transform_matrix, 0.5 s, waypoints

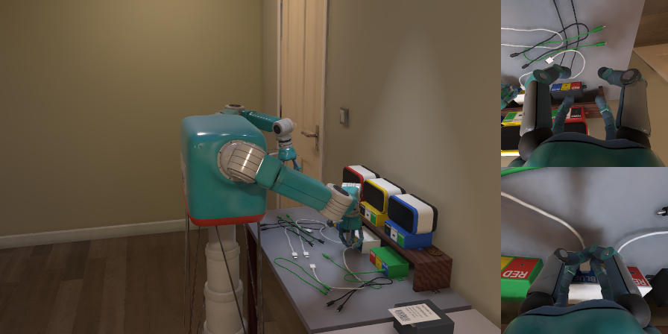R 486 -26 34, 4 2 -100, 60 80 4, 6, tips 0 0 117, 7 0 121, 0 20 123, -17 0 123. L 352 330 217, 15 -1 -99, -61 78 -10, 55, tips 0 34 123, 34 0 123, 0 -34 123, -34 0 123. Base. Camera -229 -1583 816, 20 94 -27, 98 -21 -1
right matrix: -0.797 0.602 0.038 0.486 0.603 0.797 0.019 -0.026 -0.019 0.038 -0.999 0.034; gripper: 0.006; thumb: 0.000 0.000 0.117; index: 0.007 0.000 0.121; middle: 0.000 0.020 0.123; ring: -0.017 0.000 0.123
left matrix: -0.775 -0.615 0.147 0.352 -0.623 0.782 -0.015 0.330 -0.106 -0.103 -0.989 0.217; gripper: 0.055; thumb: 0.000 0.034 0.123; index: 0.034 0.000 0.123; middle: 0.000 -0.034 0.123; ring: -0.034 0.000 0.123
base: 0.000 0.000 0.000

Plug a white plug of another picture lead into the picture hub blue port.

right matrix: -0.796 0.604 0.038 0.486 0.604 0.796 0.019 -0.026 -0.018 0.038 -0.999 0.034; gripper: 0.011; thumb: 0.000 -0.008 0.119; index: 0.008 0.000 0.122; middle: 0.000 0.017 0.122; ring: -0.012 0.000 0.121
left matrix: -0.775 -0.615 0.147 0.352 -0.623 0.782 -0.015 0.330 -0.106 -0.103 -0.989 0.218; gripper: 0.054; index: 0.035 0.000 0.123
base: 0.000 0.000 0.001
